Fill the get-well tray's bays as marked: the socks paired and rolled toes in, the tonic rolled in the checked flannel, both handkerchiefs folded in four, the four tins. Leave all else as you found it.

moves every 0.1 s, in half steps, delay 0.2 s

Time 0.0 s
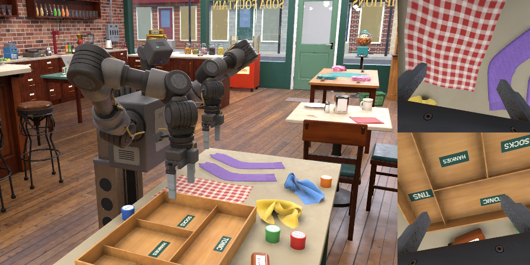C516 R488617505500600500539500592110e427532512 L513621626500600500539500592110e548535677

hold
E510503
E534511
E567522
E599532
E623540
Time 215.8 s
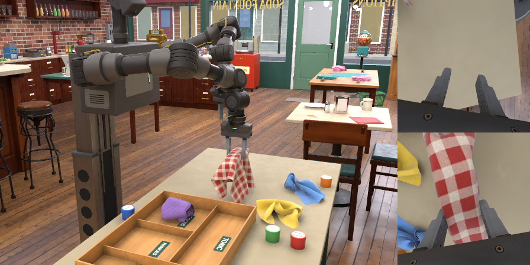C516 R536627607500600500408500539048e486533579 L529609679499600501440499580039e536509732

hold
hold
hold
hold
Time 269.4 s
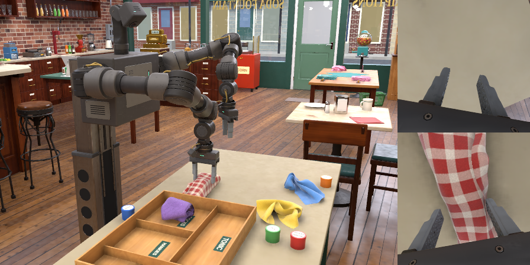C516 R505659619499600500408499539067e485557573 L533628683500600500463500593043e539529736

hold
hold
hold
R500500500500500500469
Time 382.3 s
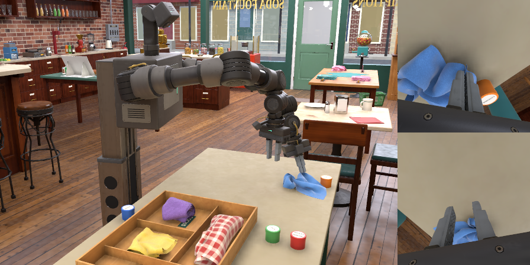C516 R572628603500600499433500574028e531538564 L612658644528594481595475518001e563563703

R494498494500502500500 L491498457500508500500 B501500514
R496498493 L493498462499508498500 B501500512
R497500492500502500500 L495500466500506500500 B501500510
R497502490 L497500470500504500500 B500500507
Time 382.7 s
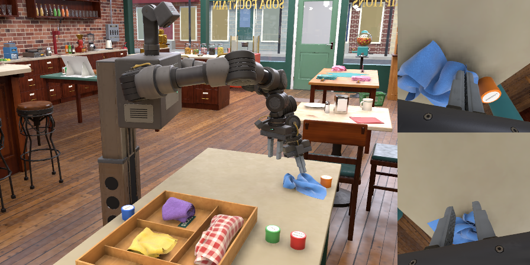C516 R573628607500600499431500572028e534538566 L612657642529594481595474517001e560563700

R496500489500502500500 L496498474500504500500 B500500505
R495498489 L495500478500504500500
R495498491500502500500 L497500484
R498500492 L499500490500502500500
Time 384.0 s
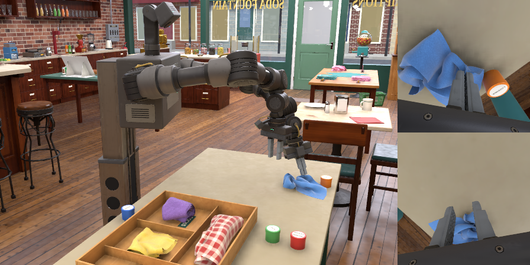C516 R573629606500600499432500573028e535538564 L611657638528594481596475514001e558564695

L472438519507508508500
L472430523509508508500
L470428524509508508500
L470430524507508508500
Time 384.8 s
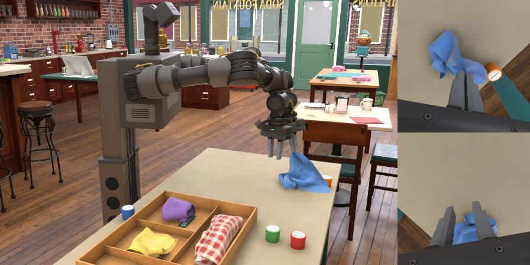C516 R573628606500600500432500573028e535538564 L601632645519597487598481503001e560544704

L471430528504504505500
L471432528504504505500
L471432528504504505500
L471432528504504505500
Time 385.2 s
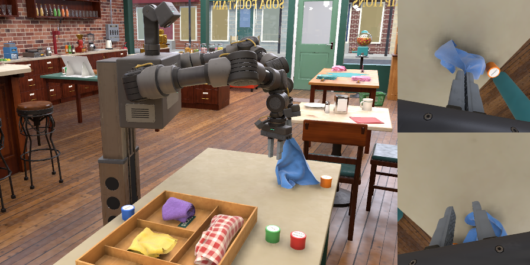C516 R573628606500600500432500573028e535538564 L595618651515598490599485500001e558533709

L471434530504504505500
L471432530504504505500
L472434532504502505500e475440522
L470434532504502505500e469432522
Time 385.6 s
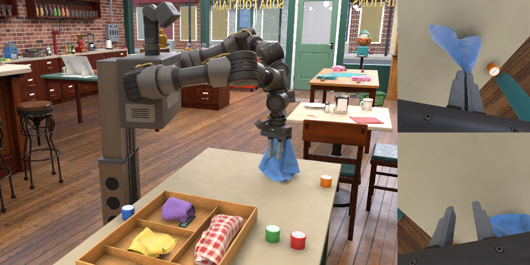C516 R573628606500600500432500573028e535538564 L589602658511599492599488496001e555520717

L471434534503502503500e470438526
L471434534503504503500
L471438534503504503500e470450526
L477450528e468452518
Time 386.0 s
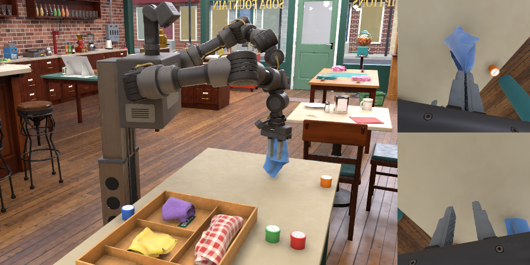C516 R573628606500600500432500573028e535538564 L583589664509599494599491494001e549508723

L483466520e474464512
L490482509501500502500
hold
hold
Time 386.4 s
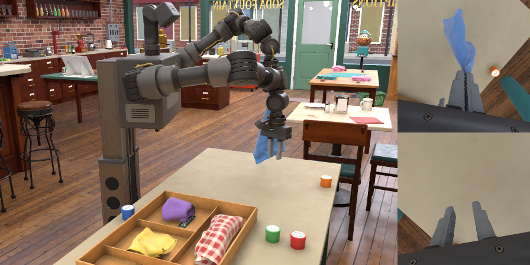C516 R573628606500600499431500573028e535539564 L579581669508600495599492493001e544501727

hold
hold
hold
hold
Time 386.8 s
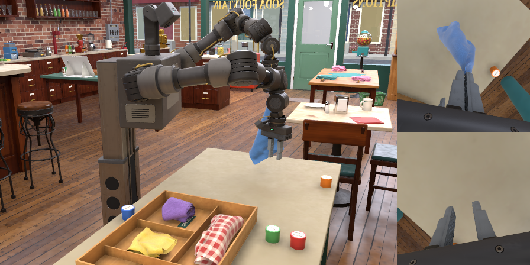C516 R573628606500600499432500573028e535538564 L579581669507600495599492493001e544501727

B500500498
B499500488
B499500471
R498500494 L499500496 B498500453
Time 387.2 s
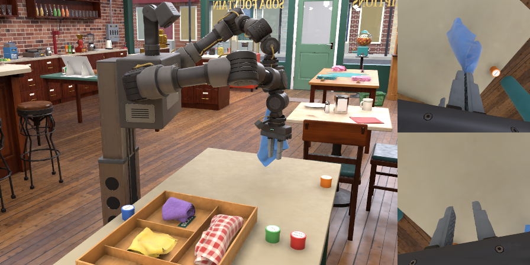C516 R572628605500600499432500574028e533539563 L579581667507600494599492492001e545501726

B498500441
R497500493 L499498492 B497500434
L498498495 B497500435
B497500440
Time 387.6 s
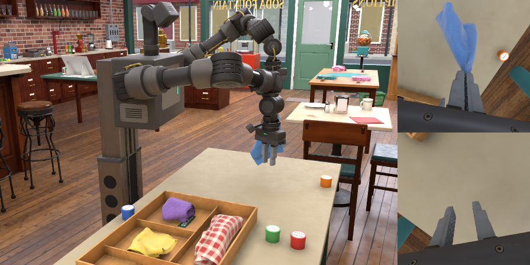C516 R563629587499600499443500582028e521539553 L578581648506600494597492479001e551501713

B498500451
L502500506 B499500467
R502500503 B499500485
R503500505 L505500507
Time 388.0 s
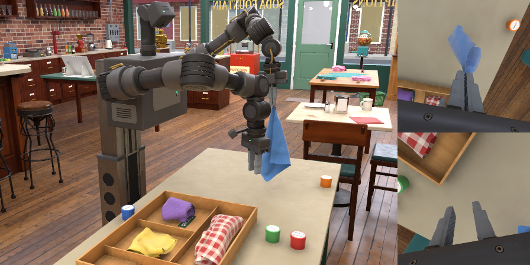C516 R547628568500600500457500590028e499538540 L572581625506600493593492463001e557501693

L502500506
hold
hold
hold
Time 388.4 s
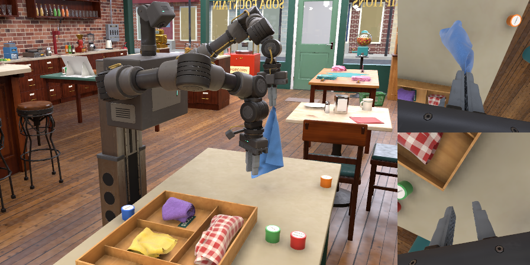C516 R546628567499600500459500591028e496539539 L572581625505600492592492462001e558501690

hold
hold
hold
hold
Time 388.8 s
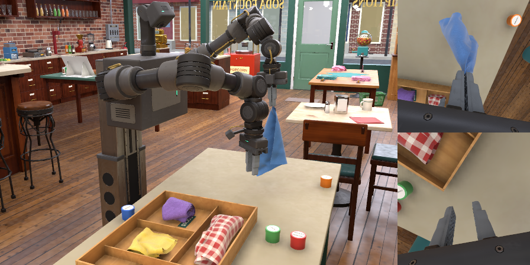C516 R546628567500600500459500591028e496538539 L572581624505600493592492462001e558501690

hold
hold
hold
hold
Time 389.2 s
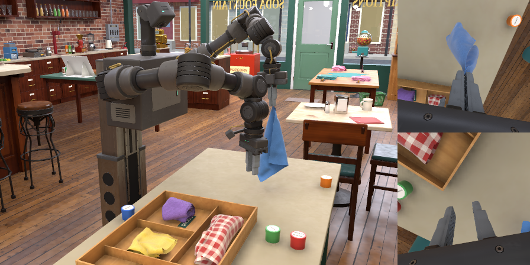C516 R546628567500600500459500591028e496538539 L572581624505600493592492462001e558501690

hold
hold
hold
hold
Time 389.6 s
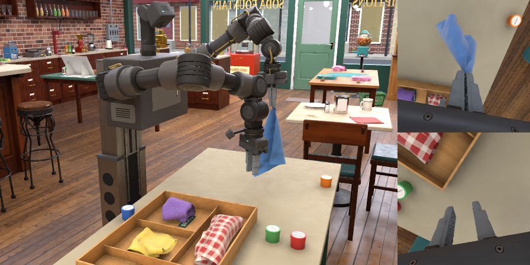C516 R546628567499600500459500591028e496538539 L572581624505600493592492462001e558501690

hold
hold
hold
hold
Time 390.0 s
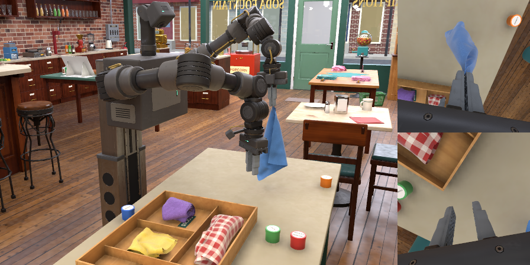C516 R546628567500600500459500591028e496538539 L572581624505600493592492462001e558501690

hold
hold
hold
hold
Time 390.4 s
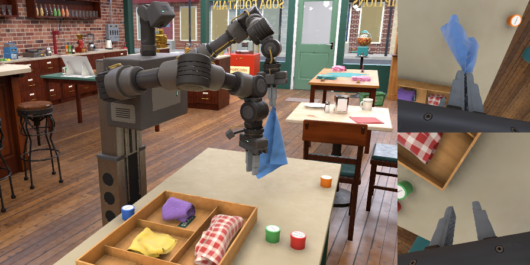C516 R546628567500600500459500591028e496538539 L572581624505600493592492462001e558501690

hold
hold
hold
hold
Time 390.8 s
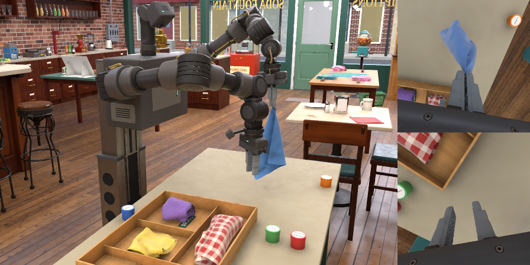C516 R546628567500600500459500591028e496538539 L572581624505600493592492462001e558501690

hold
hold
hold
hold
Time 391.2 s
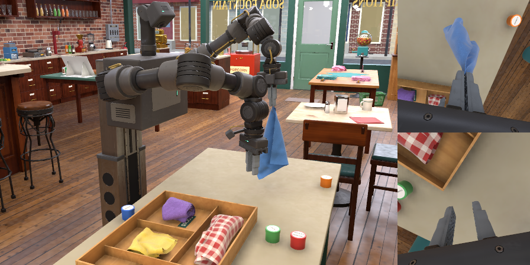C516 R546628567500600500459500591028e496538539 L572581624505600493592492462001e558501690

hold
hold
hold
hold
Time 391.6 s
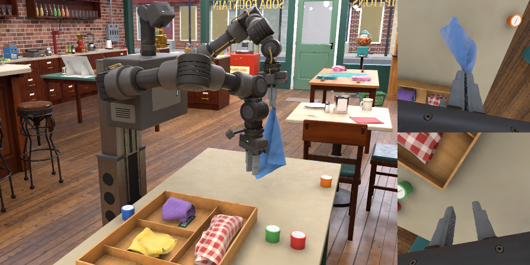C516 R546628567500600500459500591028e496538539 L572581624505600493592492462001e558501690

hold
hold
hold
hold
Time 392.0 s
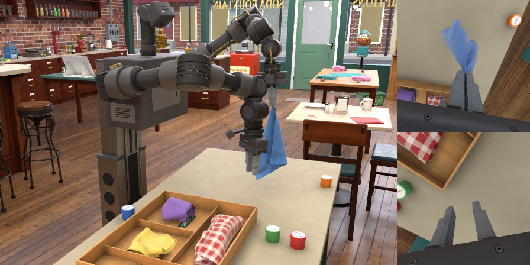C516 R546628567500600500459500591028e496538539 L572581624505600493592492462001e558501690

hold
hold
hold
hold
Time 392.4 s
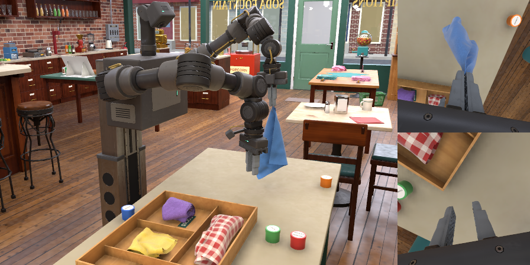C516 R546628567500600500459500591028e496538539 L572581624505600493592492462001e558501690

hold
hold
hold
hold
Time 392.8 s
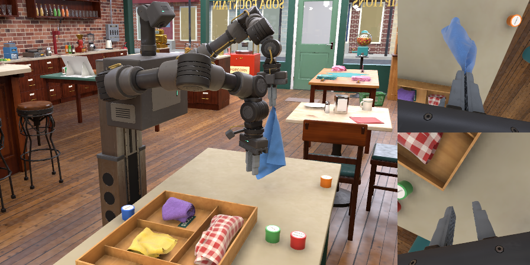C516 R546628567500600500459500591028e496538539 L572581624505600493592492462001e558501690

hold
hold
hold
hold
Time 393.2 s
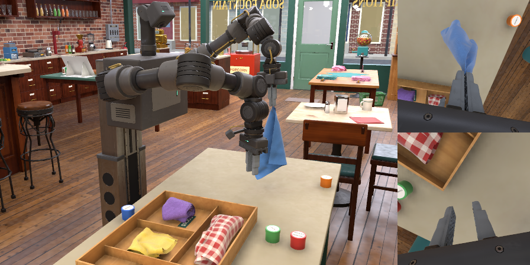C516 R546628567500600500459500591028e496538539 L572581624505600493592492462001e558501690

hold
hold
hold
hold
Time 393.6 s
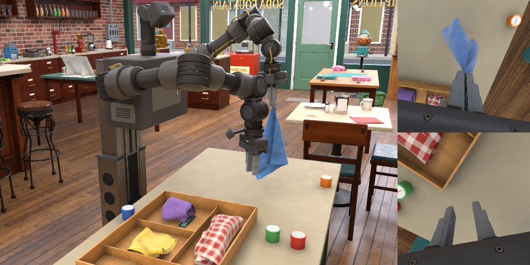C516 R546628567500600500459500591028e496538539 L572581624505600493592492462001e558501690

hold
hold
hold
hold
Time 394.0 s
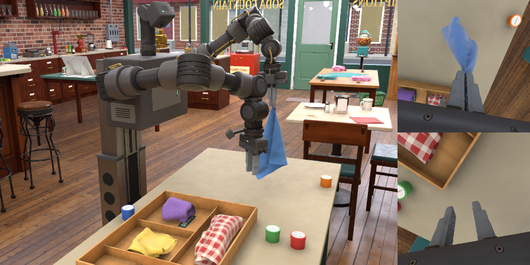C516 R546628567500600500459500591028e496538539 L572581624505600493592492462001e558501690

hold
hold
hold
hold
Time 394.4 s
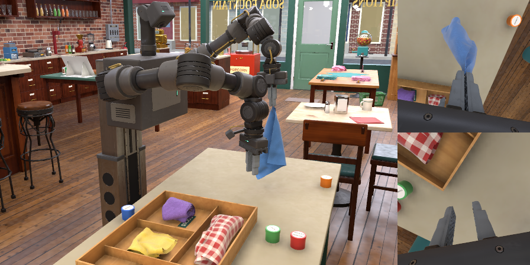C516 R546628567500600500459500591028e496538539 L572581624505600493592492462001e558501690

R501502509504498495500
R502502520508494487500
R503504532513492481500
R505502538517490476500
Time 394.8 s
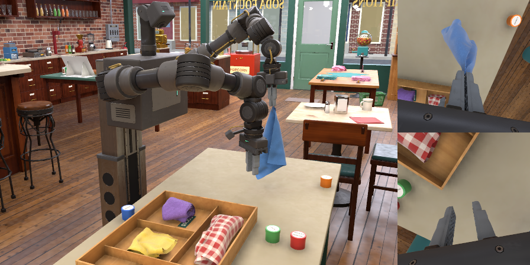C516 R546629569503600502457500590028e495539537 L572581624505600493592492462001e558501690

R506502540519488474500
R506502543519488474500
R506502543517488473500
R506502543517488473500
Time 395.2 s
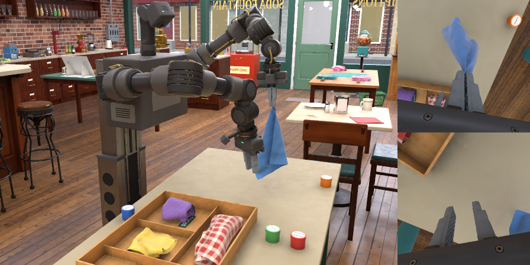C516 R547629576518598513451498587028e490542531 L572581624505600493592492462001e558501690

R506502543519488474500
R505502541519488474503
R505500541520488473500e471540474
R505500541519488472500
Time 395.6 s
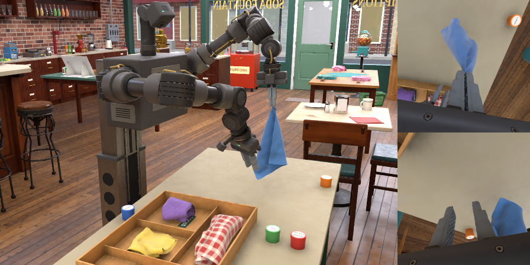C516 R549630584534590527443497582028e484549525 L572581624505600493592492462001e558501690

R503500542517488473500
R502502540517490476500
R504500534515492480500
R502500523511494485500
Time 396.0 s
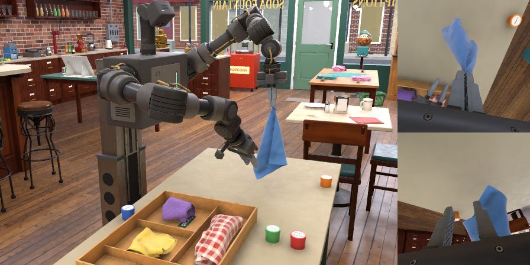C516 R550630593547578540436499577031e478558520 L572581624505600493592492462001e558500690

R501498512
hold
hold
hold
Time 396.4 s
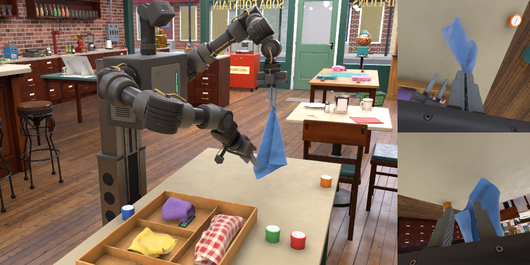C516 R550630597552571547433500574031e475565518 L572581624505600493592492462001e558500690

hold
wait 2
R498500501
L500498500
R500488500 L500488500
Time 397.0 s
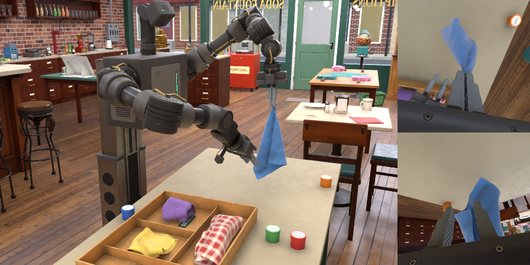C516 R550630597552571547433500574031e475565518 L572581624505600493592492462001e558500690

R500472500e500470500 L500472500e496476501
R500454500e500454500 L498456501e497460500
R500446503e500448500 L498446501e498450501
R498450501e499452498 L498450501e498452501
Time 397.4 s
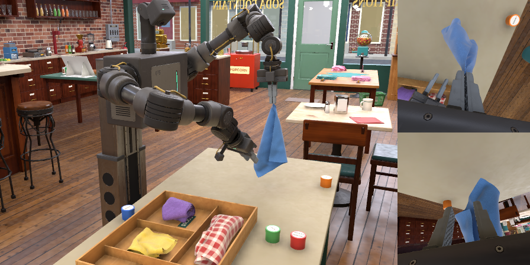C516 R551624597552571547433500574031e475560518 L572575624505600493592492462001e557496690

R500454500e499454498 L500454500e500454500
R500468500e500464500 L500468500e504462499
Re500480500
hold
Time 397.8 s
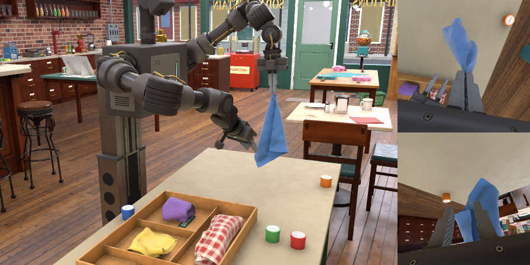C516 R550616597552571547433500574031e475552518 L572567624505600493592492462001e557488690

hold
hold
hold
hold
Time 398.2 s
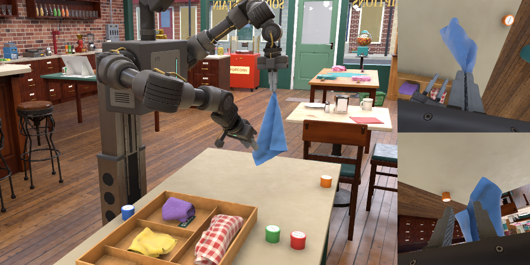C516 R550615597552571547433500574031e475550518 L572566624505600493592492462001e558486690

hold
R500498500
hold
hold
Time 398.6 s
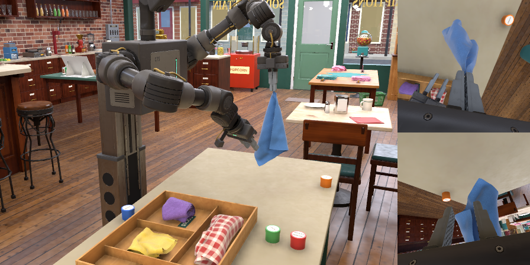C516 R550615597552571547433500574031e475550518 L572566624505600493592492462001e558486690

R498500504504504495500
R497500507509508489500
R495500511513514483500
R499498513516518481500
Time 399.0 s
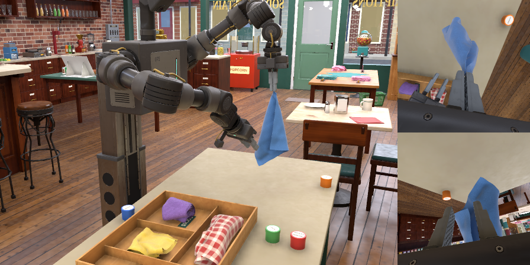C516 R550615598556568547435500576031e473552517 L572566624505600493592492462001e558486690

R502498516516520478500
R506498518518520477500
R510500520515520477500
R514500522514520475500
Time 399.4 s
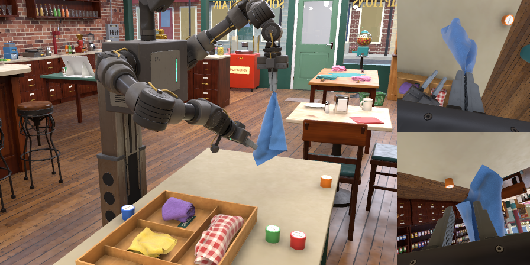C516 R550615600569556546444500583031e469561516 L572566624505600493592492462001e558486690

R522500524513520476500e487584529
R526504526513520476500e494586539
R530504528511518477500
R533506528510516480500
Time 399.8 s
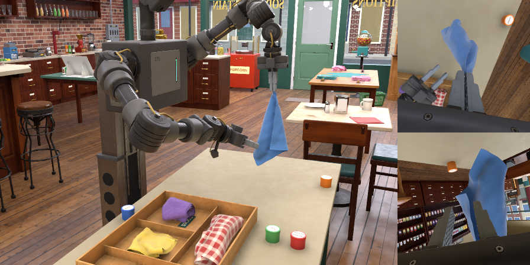C516 R555615605584537539458500591031e464581521 L572566624505600493592492462001e558486690

R534504527507514483500
R533504526506512484500
R525504521503510488500
R518502514503508490500
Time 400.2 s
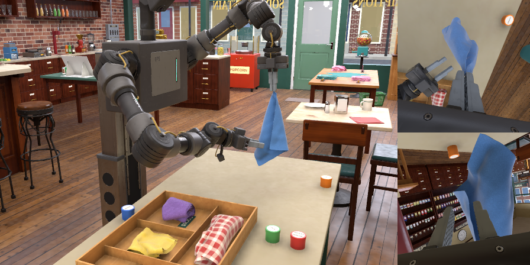C516 R561616610591526533466500594031e465592529 L572566624505600493592492462001e558486690

R510500507
hold
hold
hold
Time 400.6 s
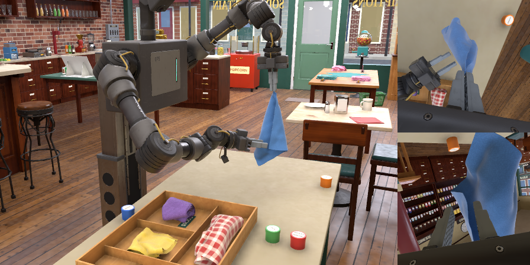C516 R564617613594520529471500596031e467600536 L572566624505600493592492462001e558486690

hold
hold
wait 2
R506502501
R512502503
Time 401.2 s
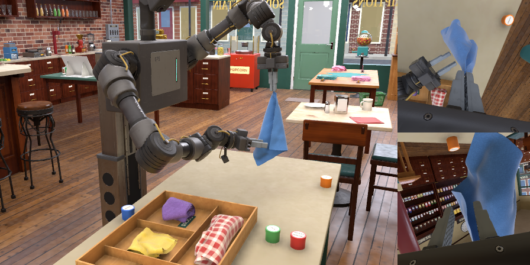C516 R564617613594520529471500596031e467600536 L572566624505600493592492462001e558486690

R519502506
R522504506
R525506507
R523504508e521492509
